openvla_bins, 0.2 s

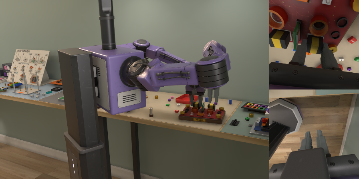R 341 43 1290, 5 96 28, 92 6 -39, 16. L 336 76 1615, 17 84 52, -91 -7 40, 35. Base. Camera 600, -5 -96 -28

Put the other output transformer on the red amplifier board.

128 128 128 128 128 128 43 128 132 129 128 128 128 69 128 128 128
